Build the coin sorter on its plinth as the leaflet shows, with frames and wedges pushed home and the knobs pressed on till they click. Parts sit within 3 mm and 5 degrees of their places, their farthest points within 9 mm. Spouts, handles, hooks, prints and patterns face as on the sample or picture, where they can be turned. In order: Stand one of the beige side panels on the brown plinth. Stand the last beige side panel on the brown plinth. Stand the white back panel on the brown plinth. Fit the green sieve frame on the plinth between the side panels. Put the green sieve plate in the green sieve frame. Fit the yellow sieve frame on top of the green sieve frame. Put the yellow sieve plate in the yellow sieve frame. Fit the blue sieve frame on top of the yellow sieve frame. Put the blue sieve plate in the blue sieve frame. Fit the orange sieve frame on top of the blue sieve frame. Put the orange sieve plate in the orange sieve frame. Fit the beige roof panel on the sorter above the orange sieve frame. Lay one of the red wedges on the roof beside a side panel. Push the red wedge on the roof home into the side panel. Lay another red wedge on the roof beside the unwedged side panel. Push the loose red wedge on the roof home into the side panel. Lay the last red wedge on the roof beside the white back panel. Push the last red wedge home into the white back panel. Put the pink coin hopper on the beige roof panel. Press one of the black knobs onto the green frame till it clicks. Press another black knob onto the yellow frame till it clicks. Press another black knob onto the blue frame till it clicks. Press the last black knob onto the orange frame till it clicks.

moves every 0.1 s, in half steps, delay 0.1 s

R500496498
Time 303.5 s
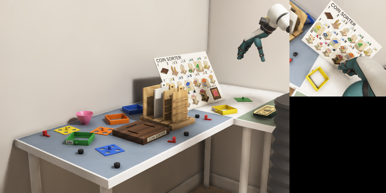C514 R620554656500600500428500570096t515488623i521606624m504606625r487607622l472604602e708472615

hold
Ri501500500r500489501l500498501
R499498496i502500500m501500500r500458494l502476507
Rm502500500r502436467l506446496
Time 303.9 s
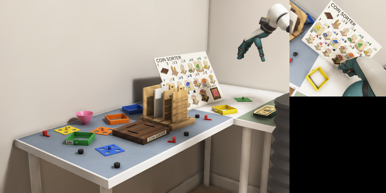C514 R620554656500600500428500570096t515488623i522605624m504606625r487592623l472599605e708472615

Rm502500500r503448447l507438468
Ri501500500r502476454l504461454
Rr501496475l502487462
Rr500500493l500501484
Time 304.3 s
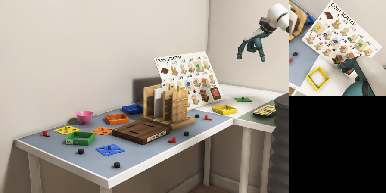C514 R620555656500600500428500570096t515488623i523605624m506606625r490540571l478538570e708472615

Rt500501500i500499500m500499500r500500496l501500495
R499490502504500501500t500512501i500485501m500488500l501500497
R503480512508498500500i500485501
R508466525515496501500t500514501i500487500m500488500l500500499
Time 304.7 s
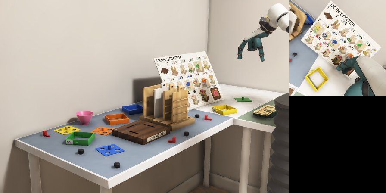C514 R620554657500600501428499570089t515494624i524597626m506600625r490540566l479539560e708472615

R513454536521496503500t500512500i500489500m500488500
R519442547526496504500t500513500i500488500m500488500
R528434557530498503500t500513500i500488500m500488500
R536432563533502502500t500512500i500488500m500488500
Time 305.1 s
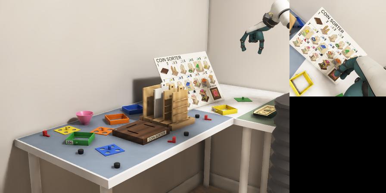C514 R623544666498599516426487566059t515510624i524581625m506585625r490540566l479539560e715477614

R541436566533506502500t500510500i500488500m500488500
R549446568531510501500t500509500i500488500m500488500
R556456571527514502500t500509500i500495500m500489500
R562474569521520503500t500509500i500496500m500495500
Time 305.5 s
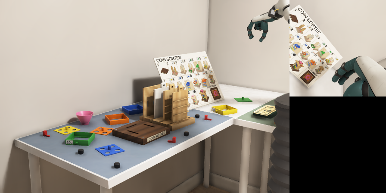C514 R633532681498593538430472565032t515522624i524567626m506570626r490540566l478539560e725491614

R568492570517526502500t500503500m500496500
R568518562511530502500t500501500i500499500m500499500
R567540556502532501500t501507498i500495499m500494498r500500499l500500499
R555558542496532501500t500502500i500499500m500499500r500500501l501500500e472614503
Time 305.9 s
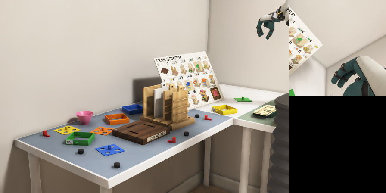C514 R647533695503589546443464574023t515527624i524565626m506565626r490540566l478539560e728516615

R546566530492530500500t501509498i499495499m500496499r500500499l501500499e470604497
R535570518490528500500t499498501i500502501m500502501r500500501l501500500
R529570509488524501500i500502500
R521564503488522501500
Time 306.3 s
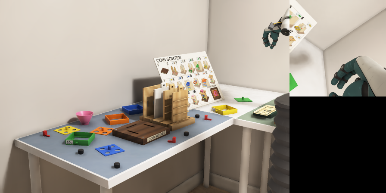C514 R657547701511592539460468586015t515532624i523562625m506563625r490540566l479539559e721538615

R516552500492516500500
R510536498494512499500
R505516497
hold
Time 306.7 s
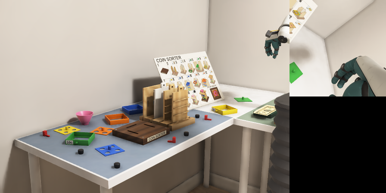C514 R660557701515594532470474592020t515529625i523564625m506564625r490540566l479539559e717548613

hold
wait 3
R497492497
hold
hold
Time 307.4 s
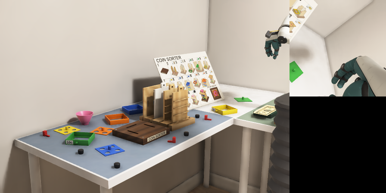C514 R660557701515594532470474592020t515529625i523564625m506564625r490540566l479539559e716549613

hold
B500501503
B500506511
B500512524
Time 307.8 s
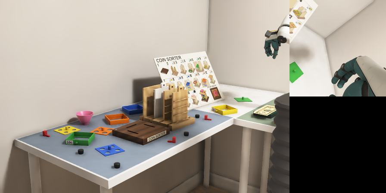C514 R659557701515594532469474591020t515529625i523564625m506564625r490540566l479539559e716549614

B499519538
B499525550
B498530559
B498534567
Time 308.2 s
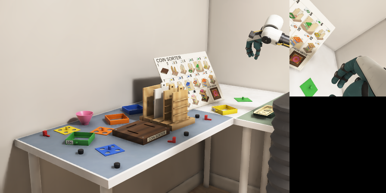C514 R629557694510594533458474587020t515529625i523564625m506564625r490540566l479539559e700549614

B498536571
B497537574
B497536571
B498534569
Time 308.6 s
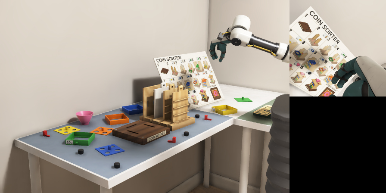C514 R580557673503594535440474575020t515529625i523564625m506564625r490540566l479539559e668549611

B498531563
B498527554
B499522544
B500516532
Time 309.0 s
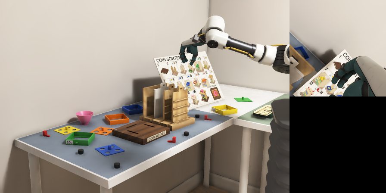C514 R544557647497594535427474563020t515529625i523564625m506564625r490540566l479539559e640548602

B500509519
hold
hold
hold
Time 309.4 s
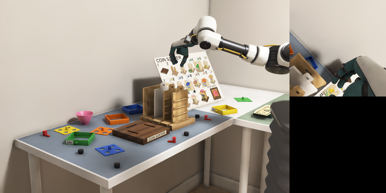C514 R536557640495594535424474560020t515529625i523564625m506564625r490540566l479539559e631548598

hold
hold
hold
hold
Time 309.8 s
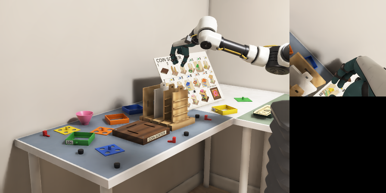C514 R536557640495594535424474560020t515529625i523564625m506564625r490540566l479539559e631549598

hold
hold
R500506492497502497500
R500516482494504493500
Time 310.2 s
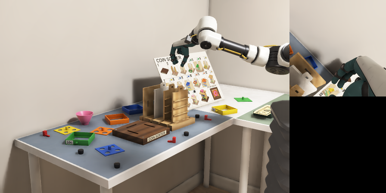C514 R536557640495594535424474560020t515529625i523564625m506564625r490540566l479539559e631549598

R497532470490508486500
R497544462487512480500
R496552456485512479500
R498550459485512481500
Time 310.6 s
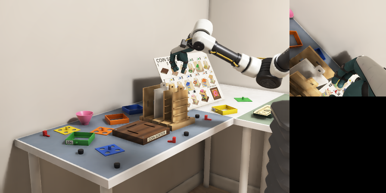C514 R536565634507596527426487566020t515529625i523564625m506564625r490540566l479539559e621560591

R498538467488510484500
R501524477491506488500
R501510487
R503502495500502498500
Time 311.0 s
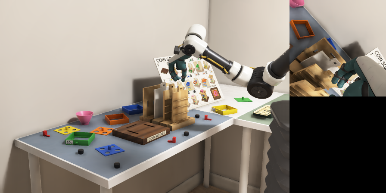C514 R536573628518597518429500571020t515529625i523564625m506564625r490540566l479539559e610568582

R501496498
hold
hold
R501510498
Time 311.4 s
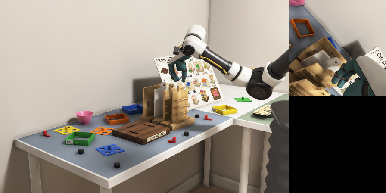C514 R536573628518597518430500571020t515529625i523564625m506564625r490540566l479539559e609568581

R501526498
R501534498500498500500
R501534498
R501532498
